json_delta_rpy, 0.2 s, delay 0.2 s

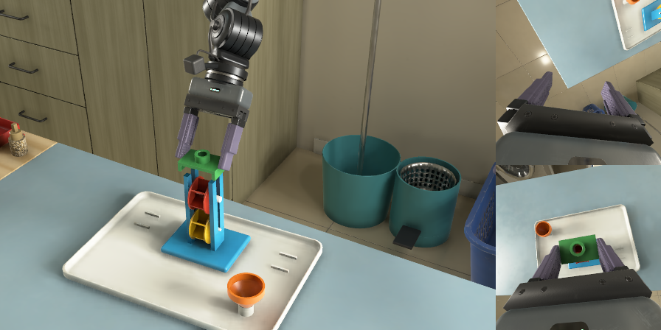R 392 -314 190, 61 5 -79, 7 -100 0, 67. L 372 174 280, 5 -26 -96, -56 -80 18, 94. Camera 1169 204 786, -73 -41 -55, -49 87 0

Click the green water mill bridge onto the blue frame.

{"right": {"position": {"x": 0.0, "y": 0.5, "z": -6.1}, "grip": 0.61}}
